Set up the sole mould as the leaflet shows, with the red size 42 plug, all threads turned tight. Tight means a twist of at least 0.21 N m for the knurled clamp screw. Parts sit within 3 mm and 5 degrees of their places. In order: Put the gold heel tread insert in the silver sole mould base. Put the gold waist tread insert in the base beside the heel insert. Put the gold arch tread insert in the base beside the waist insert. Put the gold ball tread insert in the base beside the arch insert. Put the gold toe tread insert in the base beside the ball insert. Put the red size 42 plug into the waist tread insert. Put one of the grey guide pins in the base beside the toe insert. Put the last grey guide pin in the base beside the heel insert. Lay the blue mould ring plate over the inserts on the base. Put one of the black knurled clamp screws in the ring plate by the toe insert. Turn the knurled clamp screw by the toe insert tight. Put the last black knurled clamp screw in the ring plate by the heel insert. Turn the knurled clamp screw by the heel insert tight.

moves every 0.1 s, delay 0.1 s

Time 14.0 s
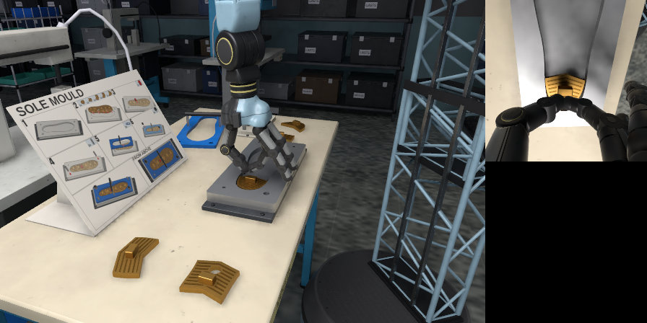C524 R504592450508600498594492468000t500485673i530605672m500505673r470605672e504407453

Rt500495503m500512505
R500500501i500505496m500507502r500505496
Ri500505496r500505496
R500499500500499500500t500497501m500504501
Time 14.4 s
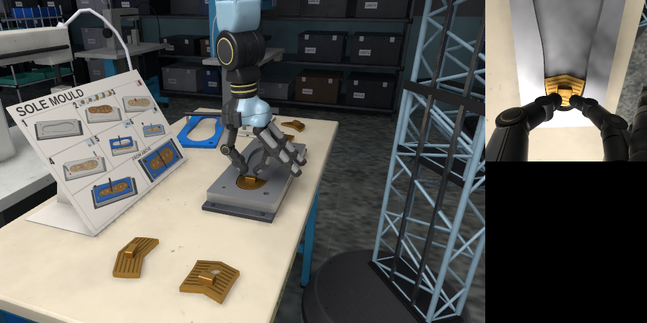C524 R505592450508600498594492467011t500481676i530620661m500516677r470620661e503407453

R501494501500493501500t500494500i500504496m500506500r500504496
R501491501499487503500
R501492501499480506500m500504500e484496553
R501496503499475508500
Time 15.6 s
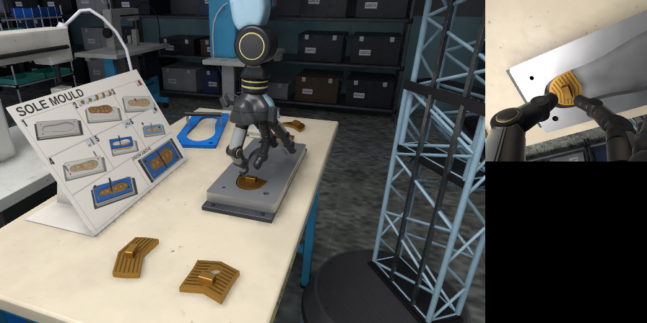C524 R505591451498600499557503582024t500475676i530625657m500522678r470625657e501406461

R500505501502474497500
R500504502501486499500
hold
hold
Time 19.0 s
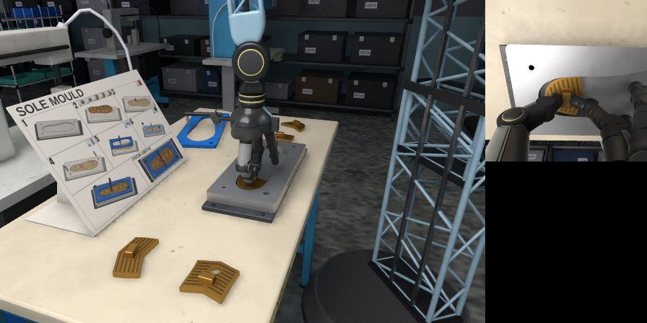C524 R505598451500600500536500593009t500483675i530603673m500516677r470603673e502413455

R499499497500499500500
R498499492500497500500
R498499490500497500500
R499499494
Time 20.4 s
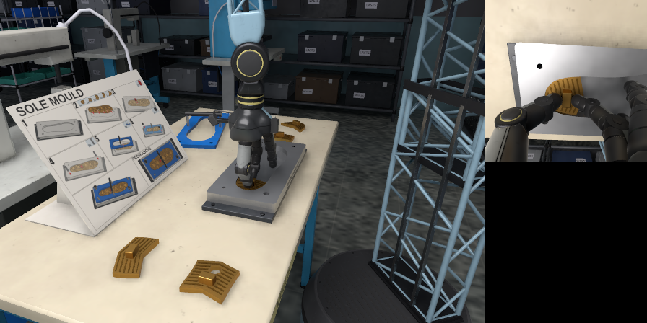C524 R504598448500600500533500594014t500481675i530599675m500518678r470599675e503413452

Rt500493501i500520487m500505500r500520487
Rt500493501i500519487r500519487
Ri500513490m500501500r500513490
R500500500t500495501i500508494m500499500r500508494
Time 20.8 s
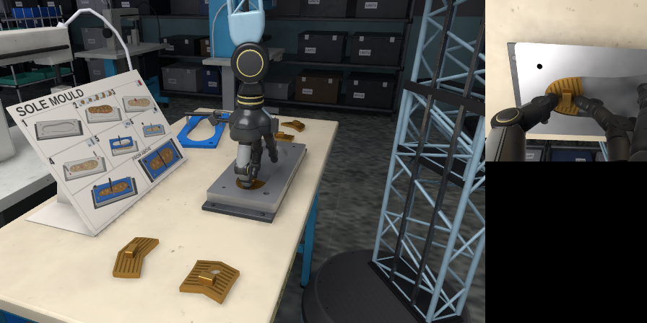C524 R504598448500600500533500594025t500475675i530618663m500524678r470618663e503413452

R500499500i500505496r500505496
hold
R500492498t500500501r500501499
R499480494500500501500t500503500
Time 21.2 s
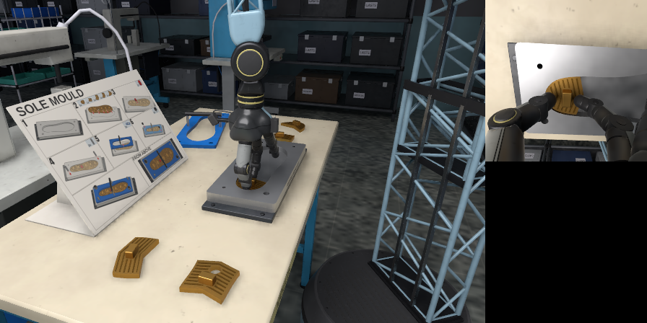C524 R504597448500600500533500594028t500472676i530625657m500523678r470624657e503412452

R496470481497500506500e504471497
R493468464493500514500
R489474451489500521500t500502500e499486507
R488483445486500525500e502502494
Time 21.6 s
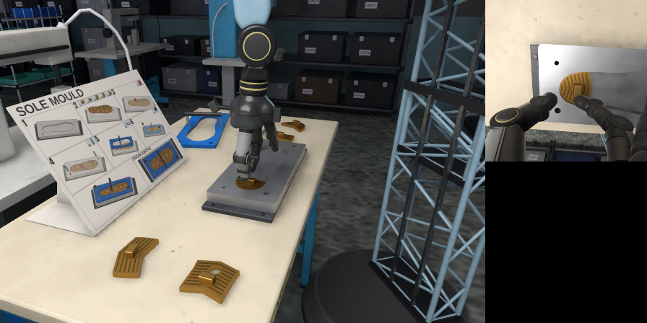C524 R503588440491600496533507594025t500474676i530624657m500523678r470625657e504403452

R487490442484500524500e507514479
R488495437485500519500e511517470
R485498436489500510500e512513471
R483502435496500499500e517503466
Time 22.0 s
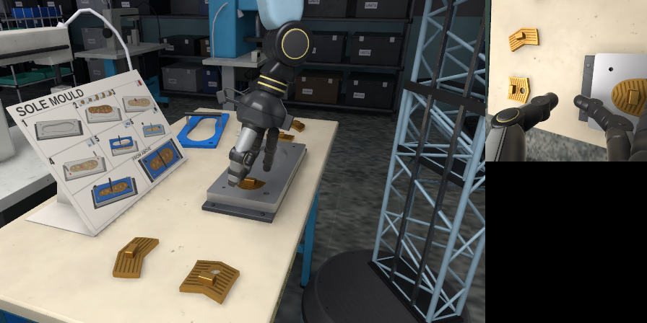C524 R497582417463590478527533590024t500475676i530624657m500523678r470625657e507405445

R482504440502500491500e523494460
R486506449507500487500
R489506460509500485500
R491506466510500485500
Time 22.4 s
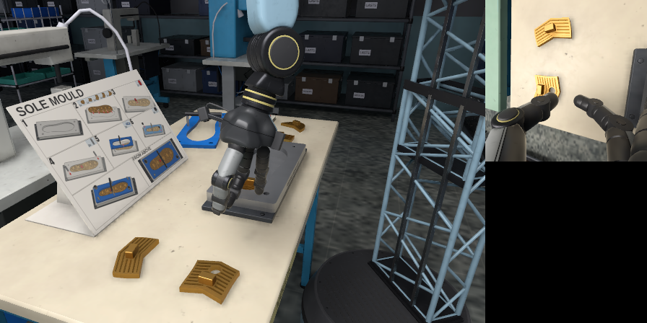C524 R491584394470593478530531590024t500475676i530624657m500523678r470625657e516406430

R490508467510500486500
R490512466510500487500
R490516466510501488500
R491519468509501490500
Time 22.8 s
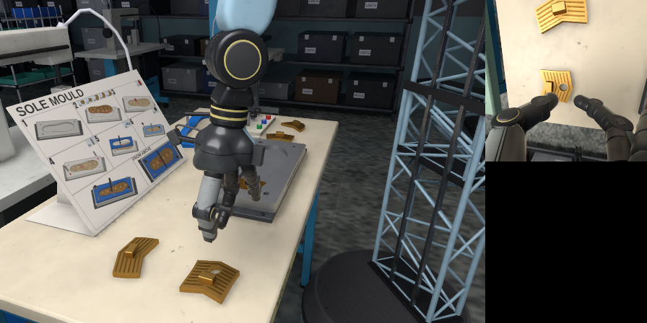C524 R487588379491599493535510593024t500475676i530624657m500523678r470625657e535416406

R494522476506500493500
R496524485
R498518495501500499500
hold
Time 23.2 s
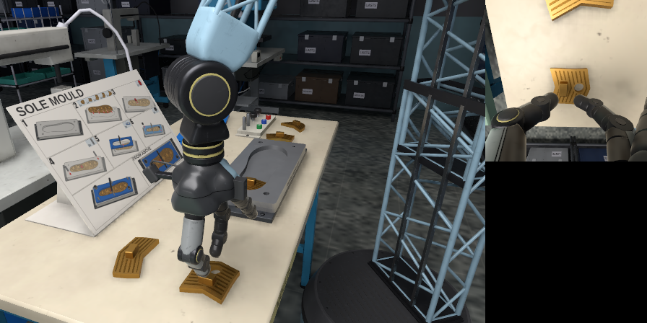C524 R485597370500600500535500594024t500475676i530624657m500523678r470625657e541432402

hold
hold
hold
hold
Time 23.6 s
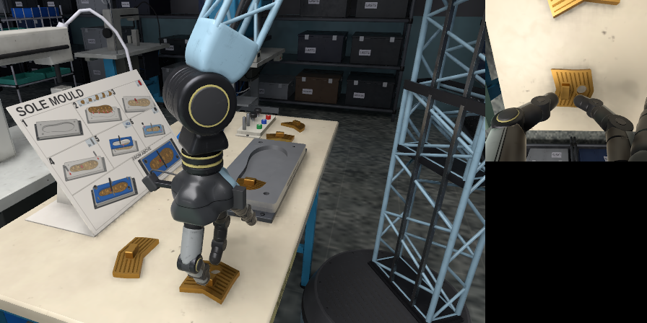C524 R486598370500600500535500594024t500475676i530624657m500523678r470625657e541432402

R497506500
R495512501500499500500
R496515502
R498510500
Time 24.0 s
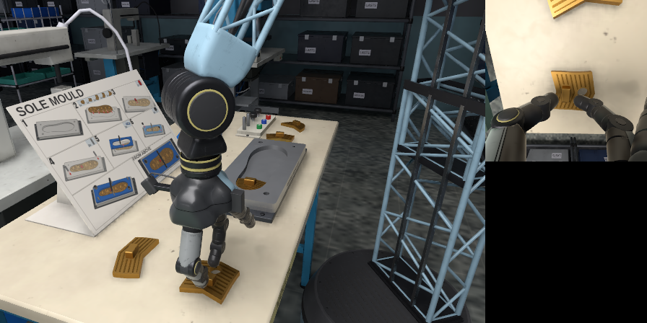C524 R484601370500600501535499594024t500475676i530624657m500523678r470625657e540437403

R500506500499500501500
hold
R500500501
Rm500500501
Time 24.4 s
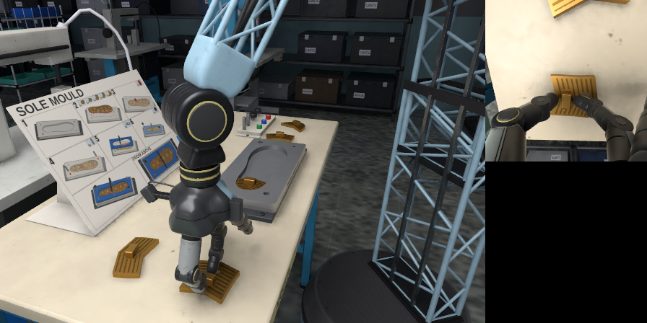C524 R484603370500600500534500594023t500475676i530624657m500522677r470625657e540438403

hold
Rt500504500m500498501
Rt500506500m500496501
Rm500495500
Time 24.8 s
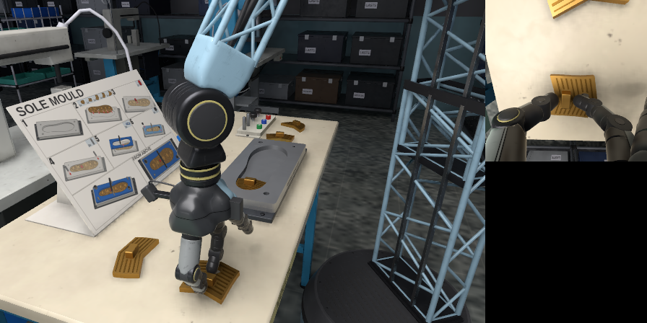C524 R484603370500600500535500594019t500478676i530624657m500521678r470625657e540438403

Rt500506500m500495500
Rt500501500m500494500
Rm500498500
Rt500512495i500498501m500483493r500497503
Rt500524489i500495504m500468483r500493506
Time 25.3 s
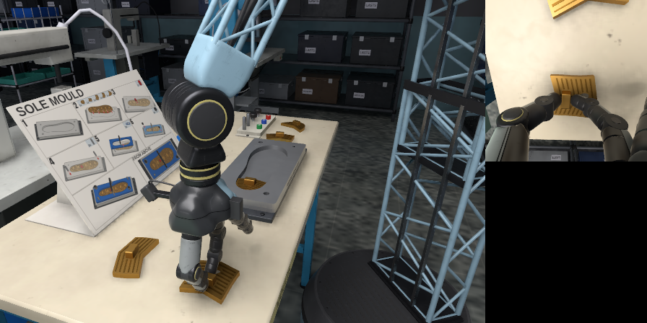C524 R484603370500600500535500594013t500480677i530624657m500517678r470625657e540438403

Rt500532483i500493506m500457473r500493506
Rt500530484i500492506m500458474r500492506
Rt500531484i500492506r500492506
R500498500i500492506r500492506
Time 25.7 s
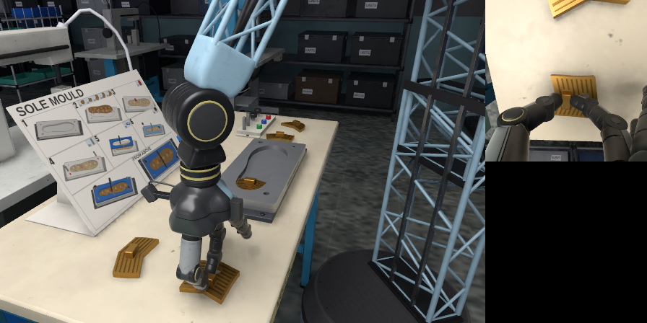C524 R484603370499600500534501594010t500482676i530617663m500515677r470617663e540438403

R500492501i500492505r500492505
R501484502t500530484i500492505r500492505
R503475510i500492505r500493504
R508468525501500499500i500492505r500492504
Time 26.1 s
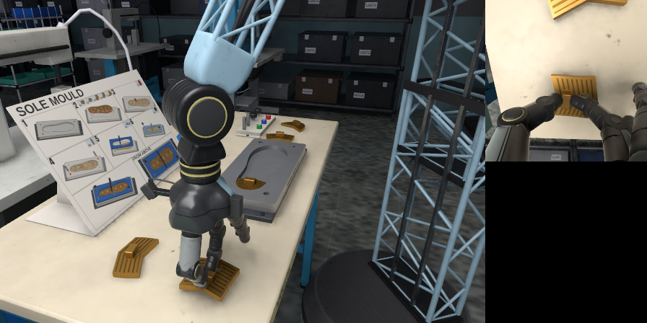C524 R484601370499600499535501594009t500483676i530607670m500515677r470607670e540435403

R510468540500500498500
R513473550i500497501r500494503
R515481556500499498500r500494503
R516485557i500499500
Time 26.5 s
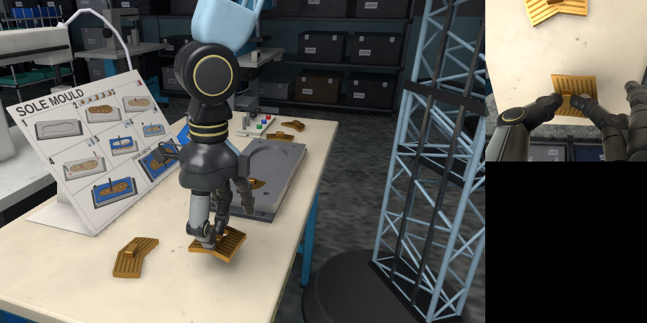C524 R488589386500600499534501594009t500483676i530599675m500515677r470598675e532413409

R516489558501499498500i500497501
R516491559500500497500
R515493559i500496501
R515494559500500498500
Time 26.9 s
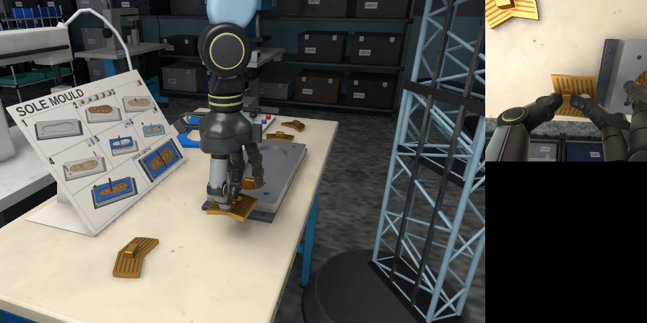C524 R495585409502600498534501594009t500483676i530596676m500515677r470595677e520403425

R517497558
R516498558500499498500
R516500559
R515502560500500498500
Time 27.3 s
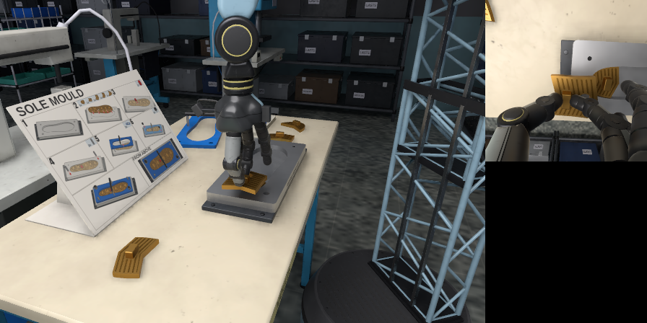C524 R500585429503600498533501594009t500483676i530594676m500515677r470595677e511401439

R516505557500500497500
R515508554
R513511544500500498500
R508513530
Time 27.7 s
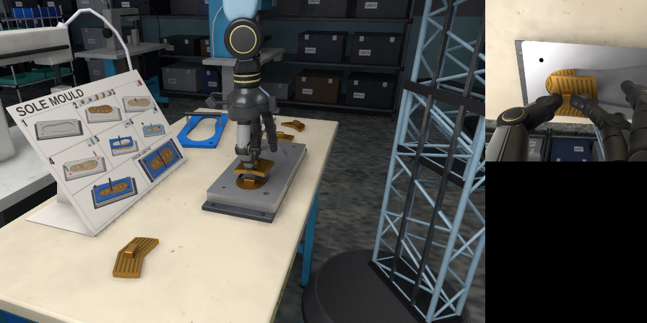C524 R506587452506600498532500595009t500483676i530594676m500515677r470595677e502402460

R504511516
hold
R500500501
hold
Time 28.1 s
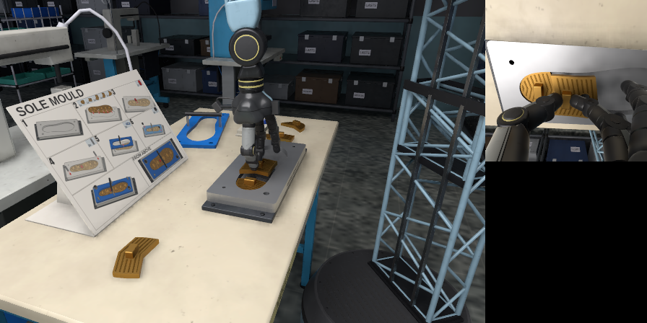C524 R508592461507600498532500595009t500483676i530594676m500515677r470595677e498407469

hold
R500500500500499500500
R499502499499498500500
R500504500
